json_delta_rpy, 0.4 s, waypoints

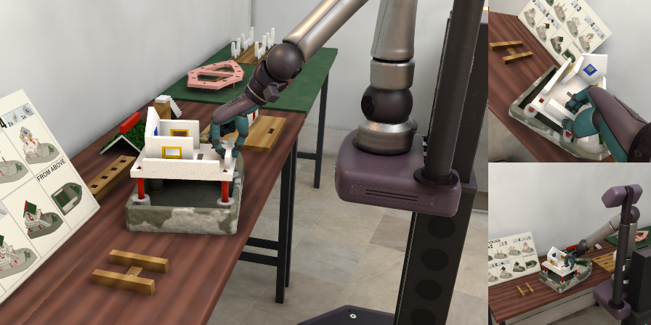R 385 186 151, 2 -2 -100, 96 27 1, 7, tips 15 36 124, 24 58 125, 6 57 125, -10 43 56, -22 42 51. Camera 50 1208 635, 25 -87 -43, -96 -29 1

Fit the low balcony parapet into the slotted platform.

{"arm": {"position": {"x": -1.3, "y": -1.1, "z": 1.7}, "rotation": {"roll": -0.2, "pitch": 0.2, "yaw": 0.0}, "grip": 0.00, "thumb": {"thumb_x": 1.5, "thumb_y": 14.0, "thumb_z": -4.6}, "index": {"index_x": -1.1, "index_y": -6.0, "index_z": -2.0}, "middle": {"middle_x": -0.3, "middle_y": -6.3, "middle_z": -2.5}, "ring": {"ring_x": -0.3, "ring_y": -0.6, "ring_z": 0.1}, "little": {"little_x": 0.5, "little_y": -0.4, "little_z": 0.3}}}
